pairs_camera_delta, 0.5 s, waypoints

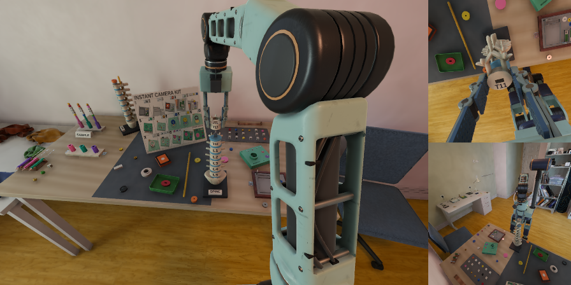R 6 -77 608, 0 78 63, 100 0 -1, 40. Base. Camera 702, 0 -77 -63

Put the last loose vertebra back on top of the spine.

position x=+0 y=+16 z=+15 rotation rx=-2.1 ry=+0.0 rz=+0.0 grip=-6
